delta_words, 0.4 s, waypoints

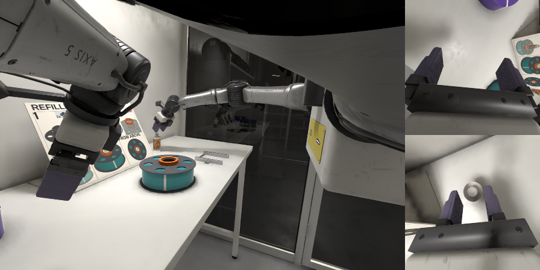R -233 179 1039, -50 80 33, 55 -1 84, 40. L -211 114 283, -53 84 11, -37 -34 86, 94. Base. Camera 304, 1 19 98, 100 -4 0

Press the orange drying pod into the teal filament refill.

R left 19 down 25 away 10 tipaway 0 close 40 L right 0 B500500500
